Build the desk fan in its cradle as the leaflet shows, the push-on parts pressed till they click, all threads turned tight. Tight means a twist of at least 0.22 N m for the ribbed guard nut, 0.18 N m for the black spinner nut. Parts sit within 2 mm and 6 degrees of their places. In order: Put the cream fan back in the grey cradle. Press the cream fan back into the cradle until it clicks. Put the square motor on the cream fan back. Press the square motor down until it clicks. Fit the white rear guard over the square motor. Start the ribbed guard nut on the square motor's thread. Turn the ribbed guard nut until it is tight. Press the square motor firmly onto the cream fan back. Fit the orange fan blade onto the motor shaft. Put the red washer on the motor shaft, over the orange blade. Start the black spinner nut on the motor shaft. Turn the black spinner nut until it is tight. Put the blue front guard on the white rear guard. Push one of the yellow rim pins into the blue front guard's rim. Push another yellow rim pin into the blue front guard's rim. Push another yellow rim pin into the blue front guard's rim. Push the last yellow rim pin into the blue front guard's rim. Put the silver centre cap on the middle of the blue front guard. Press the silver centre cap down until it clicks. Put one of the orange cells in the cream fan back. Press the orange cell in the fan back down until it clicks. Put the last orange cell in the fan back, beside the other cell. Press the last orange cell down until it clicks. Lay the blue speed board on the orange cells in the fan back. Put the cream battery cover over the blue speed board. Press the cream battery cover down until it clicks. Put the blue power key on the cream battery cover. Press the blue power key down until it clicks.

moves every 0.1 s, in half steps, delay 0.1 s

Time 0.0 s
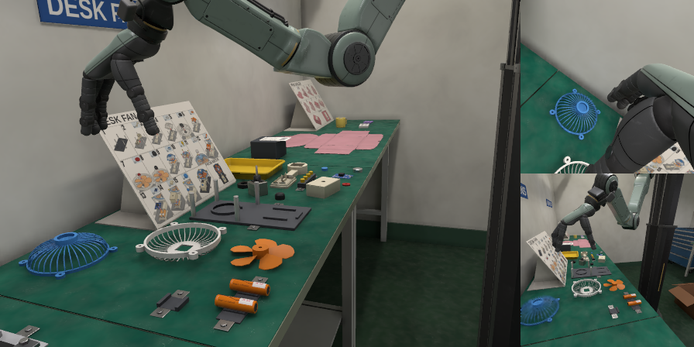C515 R438522427500600500407500537115t519487648i527625649m505626650r484626645e540499451

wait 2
Ri501500500m501500500r500488501
Ri502500500m502500500r500451492
Ri503500500m502500500r502430465
Rm502500500r503442438
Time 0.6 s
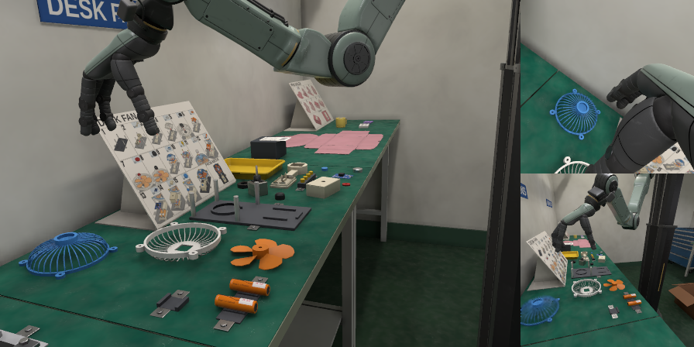C515 R438522427500600500407500537115t519487648i529625649m507626650r483574634e540499451

Rr503474446
hold
Rr500500492
Ri500499500
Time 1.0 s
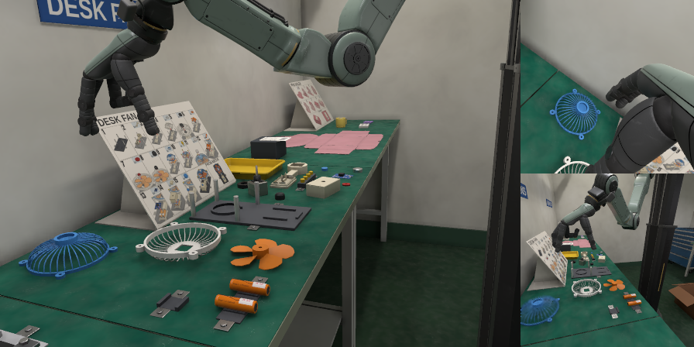C515 R438522427500600500407500537115t519487647i530625649m508626650r486548580e540499451

R508502514500506500500t500504501i500494501m500496500
R521504539500516500500t500507501i500491501m500493500
R534510560500526500500t500509501i500489500m500490500
R543516575500534500500t500510500i500490500m500490500
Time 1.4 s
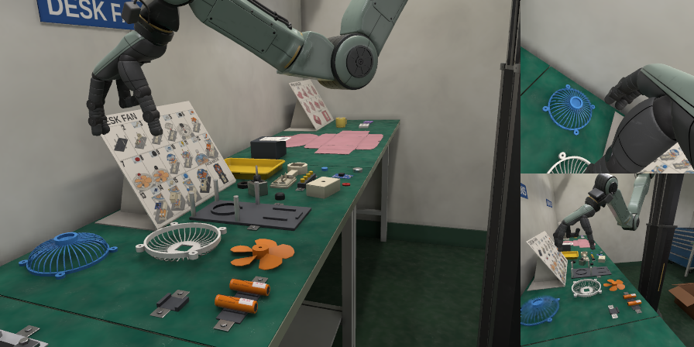C515 R442523434500600500412500547103t520494649i530615650m508619650r486548580e543501453

R548522583500536500500t500510500i500490500m500489500
R547522585501536498500t500510500i500496500m500490500
R547522585501538498500t500505500i500496500m500495500
R547522585501538498500t500501500i501500500m500499500
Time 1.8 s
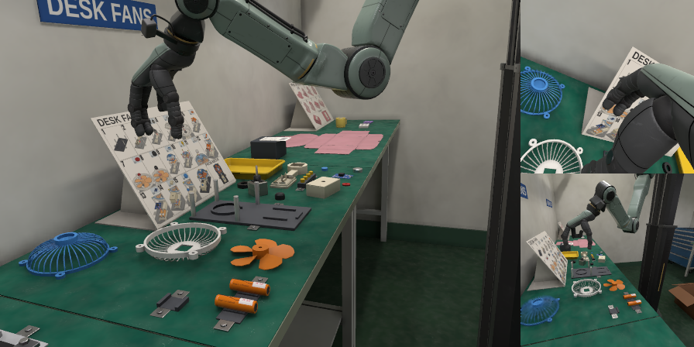C515 R452527452499600499428500570081t520506649i530606650m508606650r487548580e551507459

R547522585501538498500t500508500i500495500m500497500r500501498
R547522585501538498500t500501500i500499500m500498500r500500499
R547522585503538499500t500504500i500498500m500497500
R547522585503538499500t500498500i500502500m501500500r500500501
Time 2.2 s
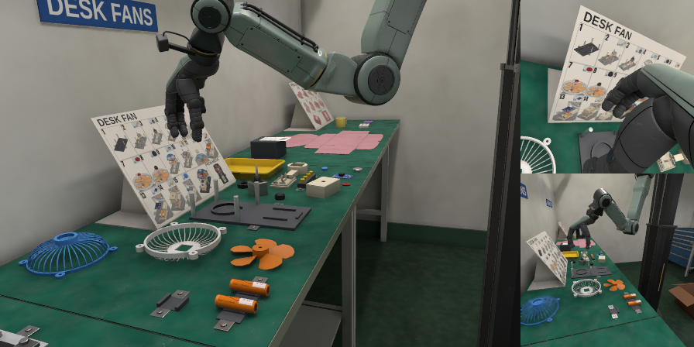C515 R462532471499600499451500587076t520509649i531603650m508604650r487548579e558510465

R547522585501538498500i500501500m500501500
R547522585501538498500m500501500
R547522585501538498500
R547522585501538498500
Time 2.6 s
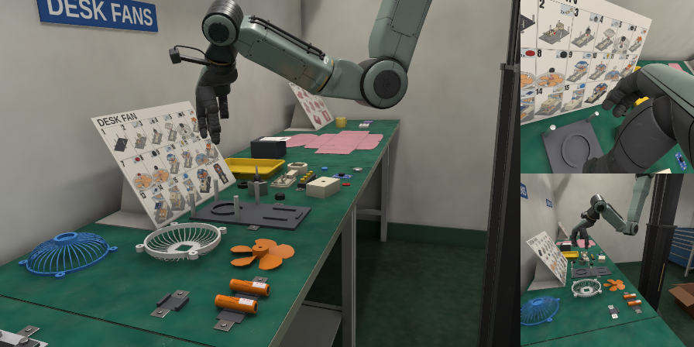C515 R473537489499600499478501598077t520508649i531604650m508605650r486549580e563512470

R547522585501538498500
R547520585503536499500
R548522583503536499500
R548522583501538498500
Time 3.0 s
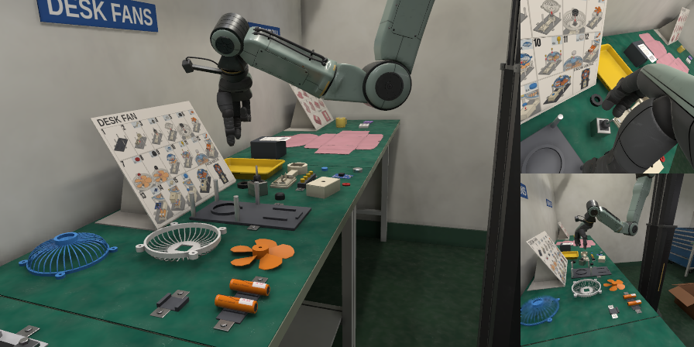C515 R485543510500600499510501600077t520508649i531604650m508605650r486549580e567514475

R547522585501538498500
R545522584501538498500
R546522582501538498500
R546520582503536499500
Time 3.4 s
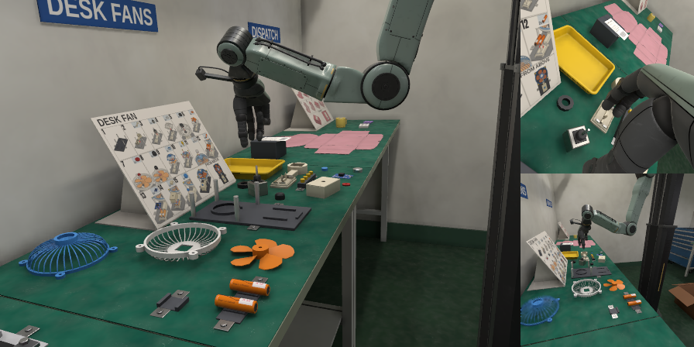C515 R495547529500600499538501592077t520508649i531604650m508605650r486549580e568514479

R547520585503536499500
R547520585503536499500
R545520584501538498500
R545522584501538498500
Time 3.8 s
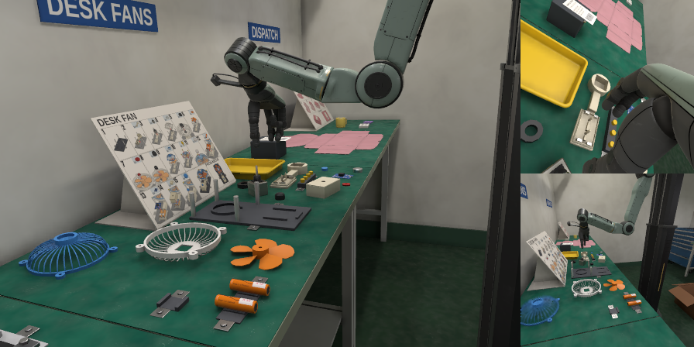C515 R504551545500600499560501580077t520508649i531604650m508605650r486549580e566513485

R545522584503536499500
R545520584502536501500
R547520585502538501500
R547520585501536498500
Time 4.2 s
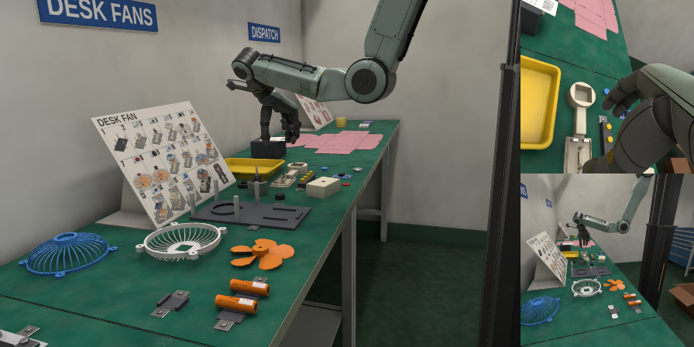C515 R516557566499600499582501557077t520508649i531604650m508605650r486549580e563510494

R546520582501536498500
R546520582503538499500
R541524574503536499500
R534528560500536500500
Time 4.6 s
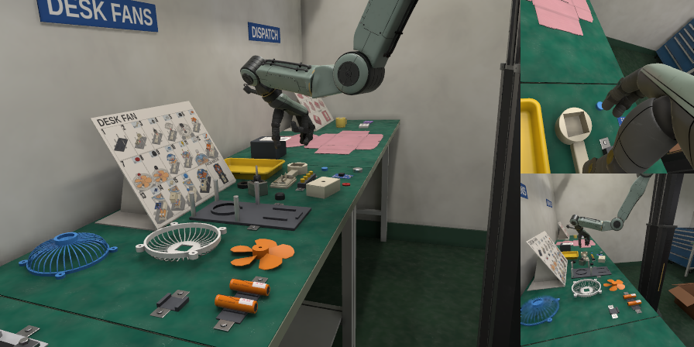C515 R526562583500600499595500532077t520508649i531604650m508605650r486549580e559505507

R523532540500534500500
R511534521503530499500
R503526507503520499500
hold
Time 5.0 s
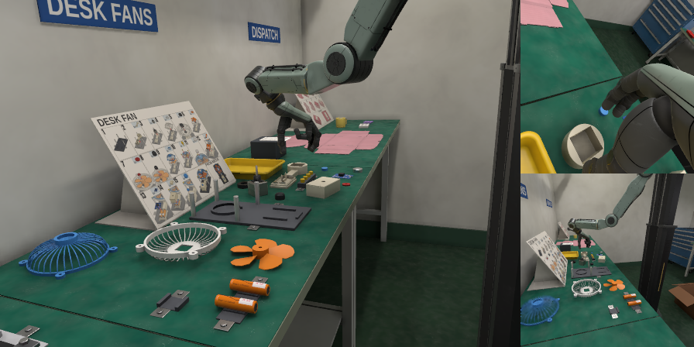C515 R528569587500600500599500513077t520508649i531604650m508605650r486549580e555500515

hold
R500498500500500500500
R500500500
hold
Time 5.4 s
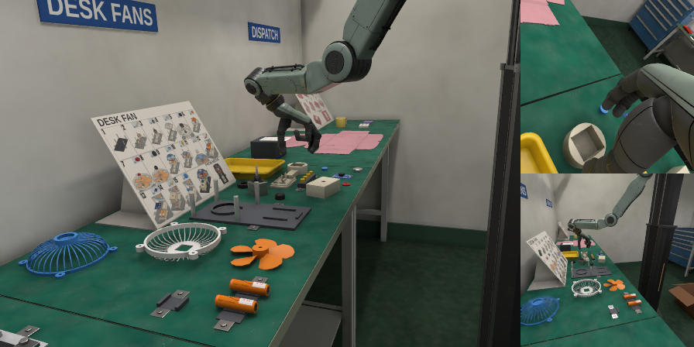C515 R528568587500600500599500513077t520508649i531604650m508605650r486549580e555500516

R500514500
R499534497
R499548497
R498550499
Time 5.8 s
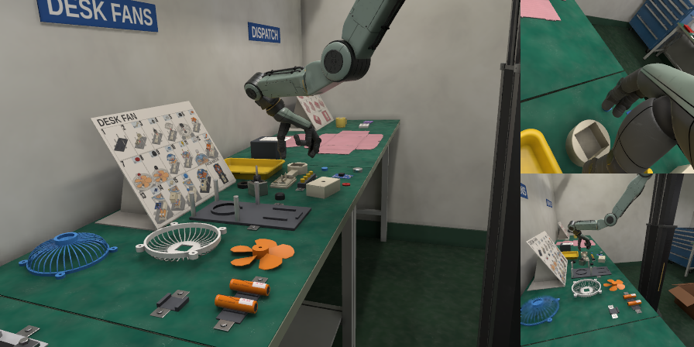C515 R528575587500600500599500513077t520508649i531604650m508605650r486549580e554499516

R498542499
R500530500
R500518500
hold
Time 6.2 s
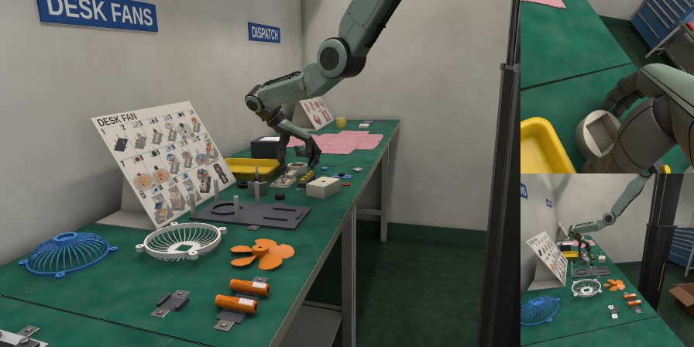C515 R528582587500600500599500513077t520508649i531604650m508605650r486549580e552497518

hold
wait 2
Rt500503500i500497500m500496500
Rt500505500i500496500m500495500
Ri500496500m500495500
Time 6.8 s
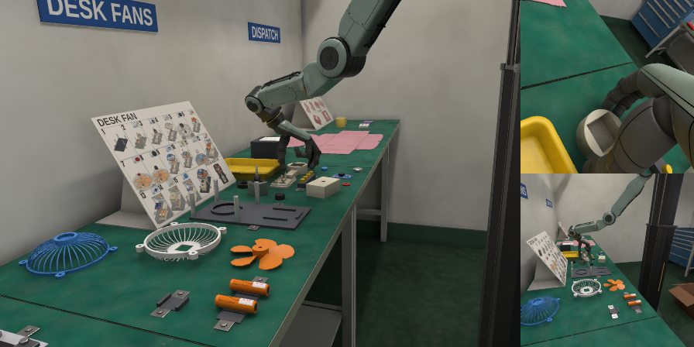C515 R528582587500600500599500513072t520510649i531602650m508602650r486549580e552497518

Rt500504500i500496500m500495500
Rt500504500i500495500m500495500
Rt500504500i500495500m500495500
Rt500499500i500495500m500495500
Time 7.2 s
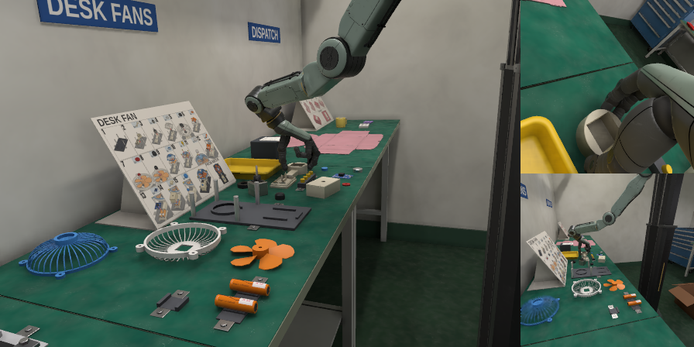C515 R528582587500600500599500513063t520514649i531597650m508596650r486549580e552497518

Rt500504500i500499500m500498500
Rt500512499i500496500m500496499r500500497
Rt501521498i499493499m500493498r500500496
Ri499492499m500492498
Rt501521498i499489499m500489498r500500497
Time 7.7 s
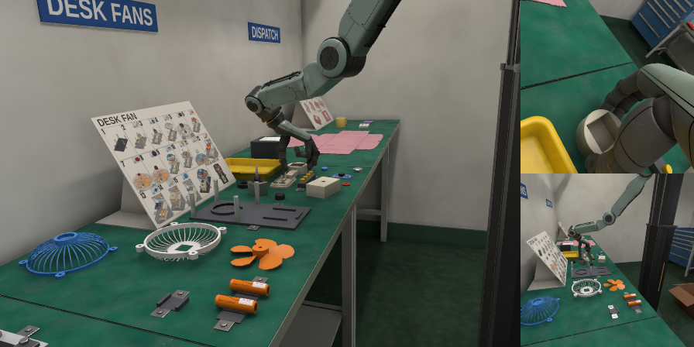C515 R527582587500600500599500513060t520516649i531596650m508595650r486549576e552497518

Rt501520497r500500497
Rr500500497
Rr500501497
R500490500r500501497
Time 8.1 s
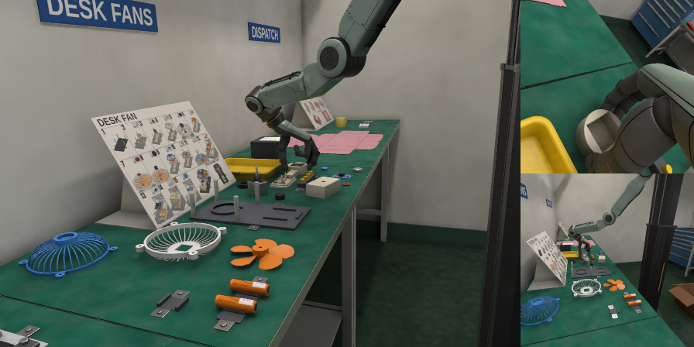C515 R528582587500600500599500513060t520516649i531595650m508595650r486549573e552497518

R500474500500496500500
R499458497500488500500r500501497
R497444493500480500500
R493436489500472500500
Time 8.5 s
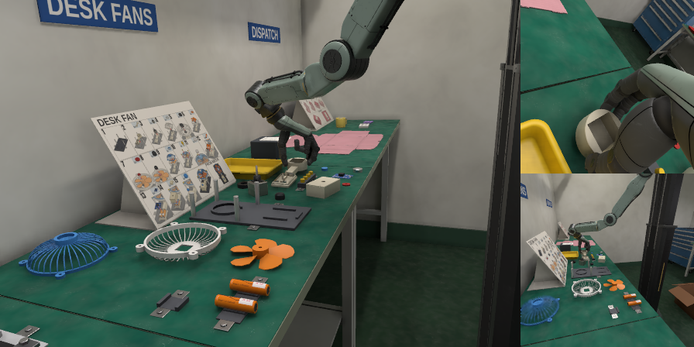C515 R527576587500600500598500519060t520516649i531595650m508595650r486550569e556501513

R489434479498468499500r500501498
R484442469498466499500
R475452457498464499500
R468464445498464499500
